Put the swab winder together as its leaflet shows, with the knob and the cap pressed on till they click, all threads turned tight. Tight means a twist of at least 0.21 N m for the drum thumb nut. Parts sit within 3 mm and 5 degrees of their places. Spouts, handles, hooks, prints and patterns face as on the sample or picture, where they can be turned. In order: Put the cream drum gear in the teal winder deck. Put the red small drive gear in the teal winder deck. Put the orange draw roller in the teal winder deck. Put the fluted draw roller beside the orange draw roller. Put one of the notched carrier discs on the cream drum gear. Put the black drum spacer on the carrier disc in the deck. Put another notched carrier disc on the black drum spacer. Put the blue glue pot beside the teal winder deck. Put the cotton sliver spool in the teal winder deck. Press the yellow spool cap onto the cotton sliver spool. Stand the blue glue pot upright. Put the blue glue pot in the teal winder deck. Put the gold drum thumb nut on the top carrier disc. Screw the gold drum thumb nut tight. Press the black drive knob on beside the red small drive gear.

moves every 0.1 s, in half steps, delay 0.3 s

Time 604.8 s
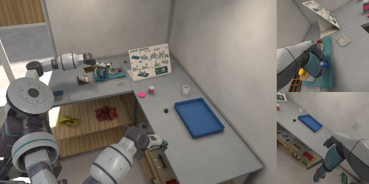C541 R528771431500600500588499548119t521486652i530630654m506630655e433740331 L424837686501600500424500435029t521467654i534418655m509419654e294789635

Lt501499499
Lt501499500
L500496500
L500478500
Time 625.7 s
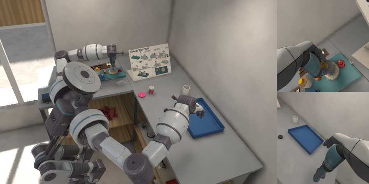C541 R594771493500600501583499556119t521486652i530630654m506630655e509740385 L448819710499600499526500403024t521465653i534421655m509421655e342785674

Lt503467488i497518494m499514492
Lt504467488i497518494m499515493
L500500500500520500500t504466487i497519493m499516493
L500500500500544500500
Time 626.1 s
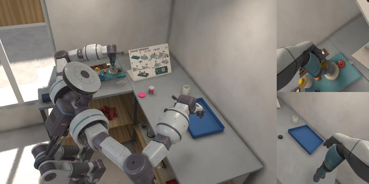C541 R594771493500600500583499557119t521486652i530630654m506630655e509740385 L448820710499600499526500403020t521463653i534424655m509424654e342785674

L500500500500558500500t504463485i496521492m499517492
L500500500499562498500t503462484
L500500500499564498500i496522492
L502500499499564498500t500462485m499515493
L502500499500564497500
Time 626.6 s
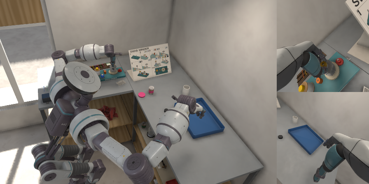C541 R594770493500600501582499557119t521486652i530630654m506630655e509740385 L448820710499600500501500400018t524463653i534423655m509425654e335784672

L502500499500564497500
L502500499499552498500
L502500499499534498500t496463485i496524491
L503500500499524498500
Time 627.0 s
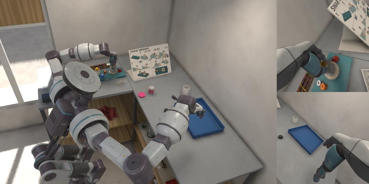C541 R594770493500600501582499557119t521486652i530630654m506630655e509740385 L448820710499600500458499409018t526463653i534422655m508426654e324782667

L503500498500522500500t492464485
L502500499500494500500
hold
Lt491464485m501513494
